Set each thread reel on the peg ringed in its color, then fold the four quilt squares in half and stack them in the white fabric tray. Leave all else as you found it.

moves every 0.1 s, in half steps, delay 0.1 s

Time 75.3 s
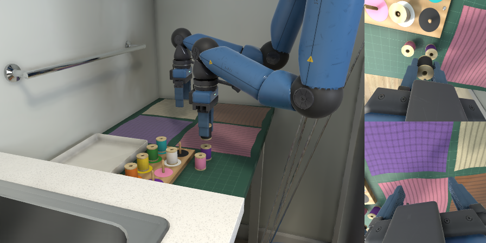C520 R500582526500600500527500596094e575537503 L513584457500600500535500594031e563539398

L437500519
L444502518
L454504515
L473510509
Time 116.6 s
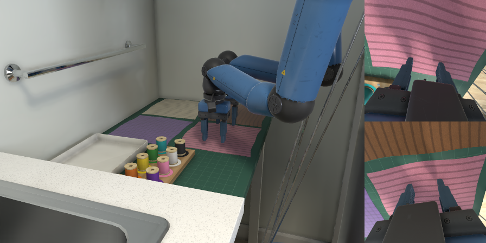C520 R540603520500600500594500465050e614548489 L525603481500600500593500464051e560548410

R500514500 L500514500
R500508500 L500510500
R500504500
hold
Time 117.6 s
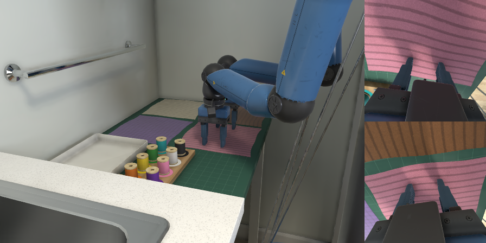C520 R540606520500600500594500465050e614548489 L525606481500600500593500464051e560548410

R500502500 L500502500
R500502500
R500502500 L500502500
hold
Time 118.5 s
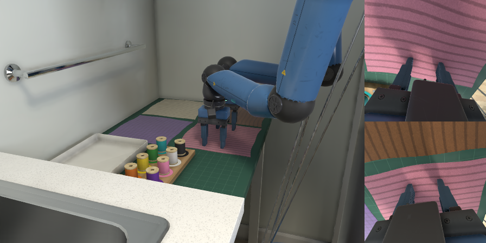C520 R540607520500600500594500465050e614548489 L524607481500600500593500464048e560548410

hold
L500504500500500500503
hold
R500504500499502499500
hold
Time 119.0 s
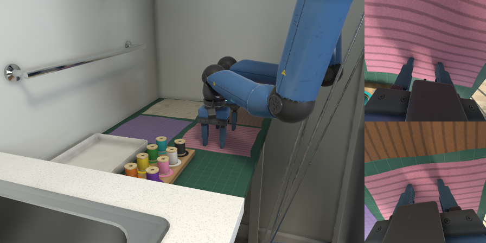C520 R540607520500600500594500465050e613548489 L525607481500600500593500464050e560548410

R500504500500500500500
hold
hold
R500502500500500500495 L500504500500500500495
hold
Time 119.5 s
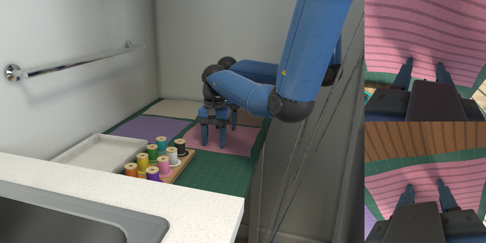C520 R540607520500600500593500464050e614548489 L524607481500600500593500464050e560548410

R500504500
hold
hold
hold
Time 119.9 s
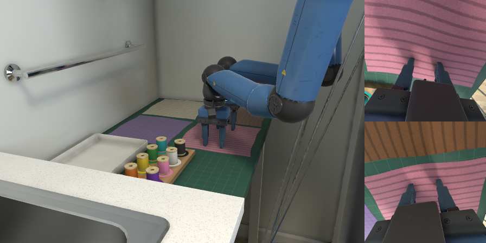C520 R540607520500600500593500464045e614548489 L525607481500600500593500464045e560548410

R500504500500500500495 L499504499500500500495
hold
R500504500500500500497
L500506500
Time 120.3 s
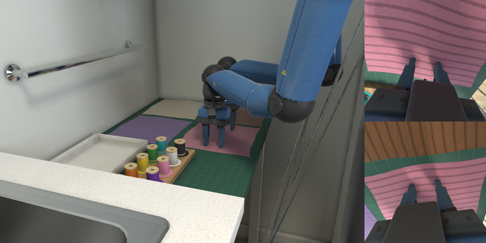C520 R540607520500600500593500464038e614548489 L525607481500600500593500464041e560548410

R500504500500500500497 L500506500500500500494
hold
R500504500500500500497 L499504499
hold
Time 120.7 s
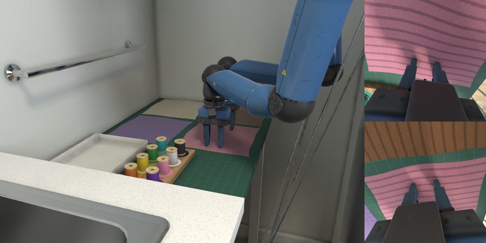C520 R540607520500600500593500464033e614548489 L525607481500600500593500464035e560548410

R500504500500500500497 L499504499500500500495
hold
R500504500500500500497
L499506499
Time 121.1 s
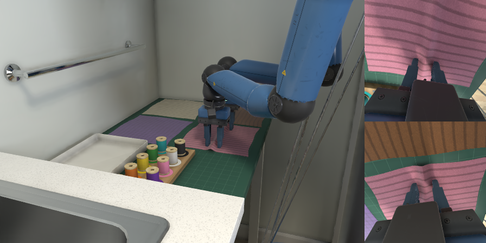C520 R540607520500600500593500464028e614548489 L525607481500600500593500464030e560548410

R500502500500500500497 L499506499500500500495
R500504500
R499504501500500500497 L499504499500500500497
hold
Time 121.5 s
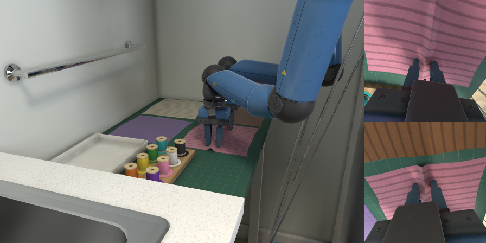C520 R540607519500600500593500464023e614548489 L525607481500600500593500464023e560548409

R499504501500500500497 L500506500500500500497
hold
L500504500499500499497
hold
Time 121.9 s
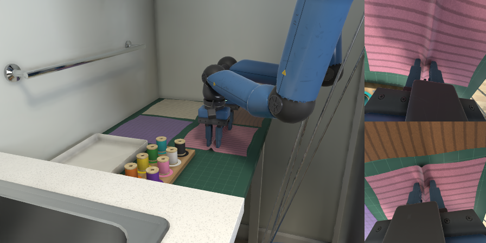C520 R540607520500600500593500464021e614548489 L525607481500600500593500464018e559548410

R500504500500500500494 L499506499500500500497
hold
L501506499500500500497
hold
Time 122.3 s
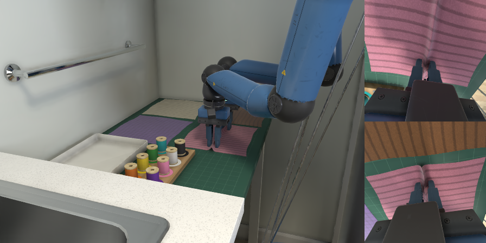C520 R540607520500600500593500464015e614548489 L524607481500600500593500464013e560548410

R500504500499500499495 L501504499500500500497
hold
L499506499
hold
hold
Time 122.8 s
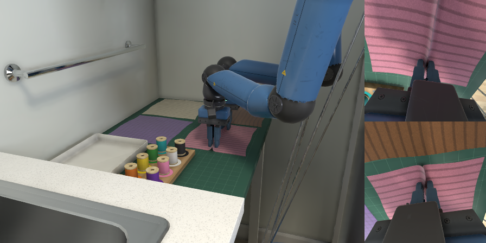C520 R540607520500600500593500464010e613548489 L525607481500600500593500464010e560548409

hold
R500504500501500499497 L499506499499500499497
hold
R500504500500500500500
hold
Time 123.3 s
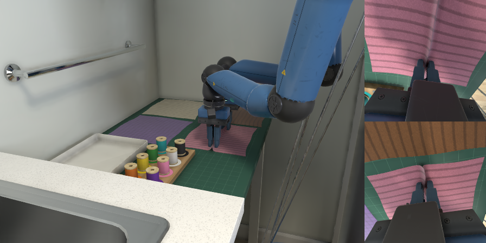C520 R540607520500600500593500464006e614548490 L524607481500600500593500464009e559548410

hold
hold
R501504501500500500495 L501508499500500500495
hold
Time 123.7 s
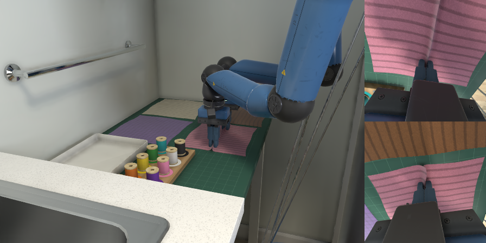C520 R540607520500600500593500464002e614548489 L524607481500600500593500464002e559548410

L501506499
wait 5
L501508499
hold
hold
R500500500 L501502499
R500494500 L501498499
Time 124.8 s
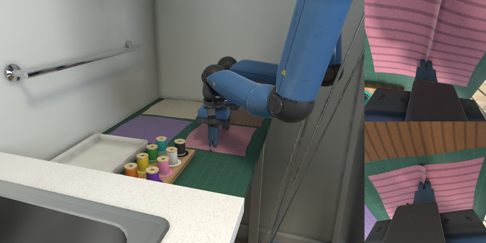C520 R540607520500600500593500464002e614548489 L524607481500600500593500464002e560548410

R501486501 L501488499
R500478500 L501478499
R500472500 L500472497
R500468500 L499468499
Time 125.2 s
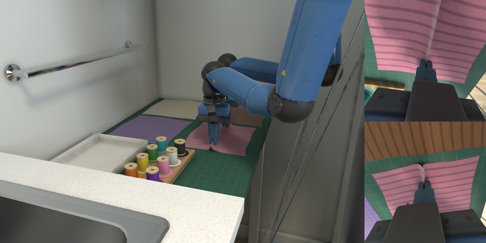C520 R540602520500600500593500464002e614548489 L525603481500600500593500464002e560548409

R500468500 L500466500
R500468500 L500468500
R500466500499500499500 L500468500
R500466500 L500466500
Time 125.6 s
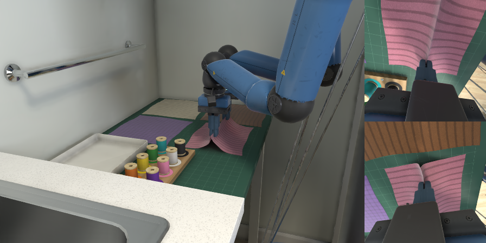C520 R540595519500600500593500464002e613548490 L525595481500600500593500464002e559548410

R499468501 L497466500
R499468501 L497468500
R494468503 L496468501
R493468504501500501500 L491470502500498503500
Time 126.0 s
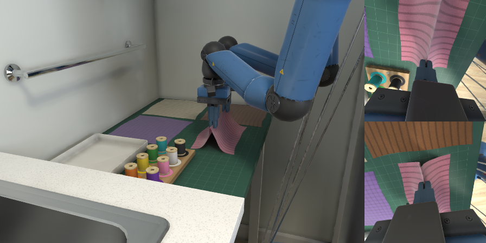C520 R539588520500600500593500464002e611549491 L524588481500600500593500464002e558547412

R488470505503500506500 L487470504501498507500
R484470506504500510500 L484470506502500509500
R483472508505500512500 L481472506504500510500
R480474507505500512500 L480472507504500513500
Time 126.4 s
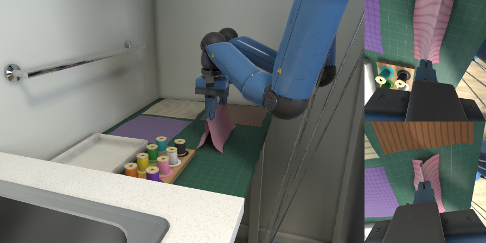C520 R536581521494600502593507465002e609549491 L521581483494600502594506465002e558547413

R478474509505500512500 L480474507504500513500
R477474510505500512500 L478476509505500512500
R477474510505500512500 L477474507505500512500
R478474509504500510500 L477474507502500511500
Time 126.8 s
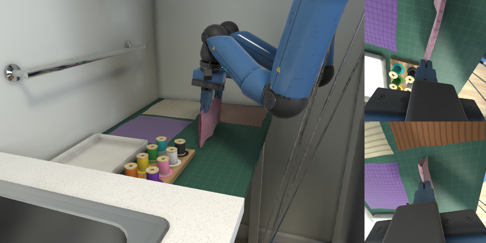C520 R531575523485599506592516465002e607549492 L516576485485599506592516465002e557546414

R480478507504500510500 L480478507502500511500
R484480506504500507500 L484480506502500509500
R488486505503500506500 L489484502503500506500
R490490504503500506500 L491490502501500504500
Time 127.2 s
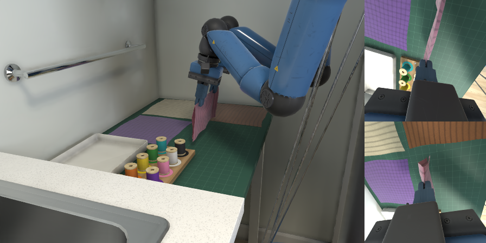C520 R527571524479598508591522465002e606549493 L512571486479597508591522466002e557546416

L496496501
L500498500501500501500
hold
hold
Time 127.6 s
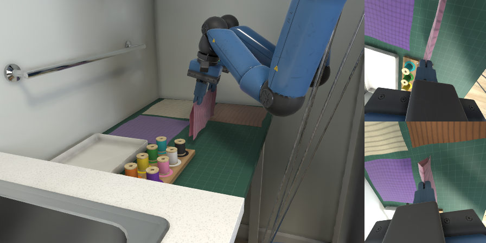C520 R526570525478597509591524466002e606549493 L512571486478597508591524466002e557546415

hold
hold
hold
hold
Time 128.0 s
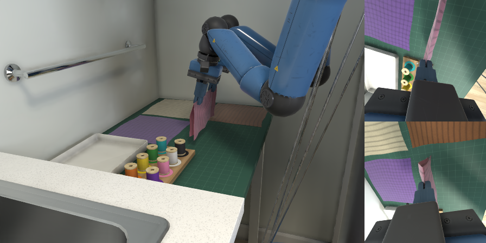C520 R526571525478597509591524466002e606549493 L512571486478597508591524466002e557546415

hold
hold
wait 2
R494498503 L491500502
R486498505 L483498505
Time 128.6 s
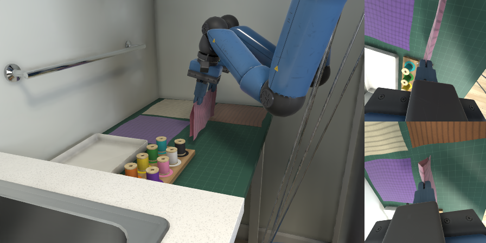C520 R526570525478597509591524466002e605549493 L511571486478597508591524466002e556546416

R474496510501500501500 L474496507500500503500
R465496512 L466496510
R457494515501500504500 L455494513501500504500
R452492516501500504500 L451492515501500504500
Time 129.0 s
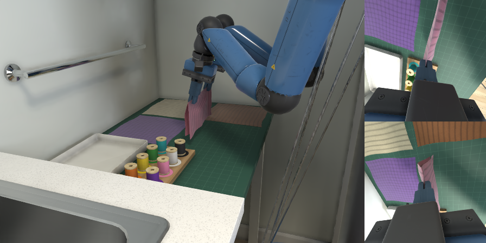C520 R520570527477597509591525466002e598550496 L505570488476597509591525466002e553544419

R450492516501500504500 L450492516501500504500
R448492517501500504500 L450492516501500504500
R448492517501500504500 L448492517503500506500
R450492516503500506500 L448492517
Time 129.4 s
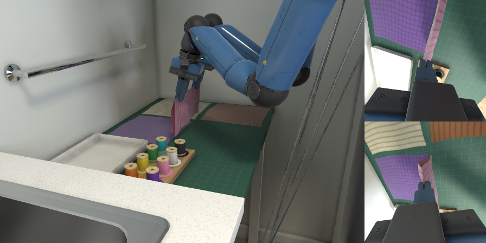C520 R508568530474596509590528466002e588549500 L494568492474596510590528466002e548542424

R450492516 L450492516501500504500
R450492516501500504500 L450492516501500504500
R451492517501500504500 L450492516501500504500
R450494516503500506500 L450492516503500506500
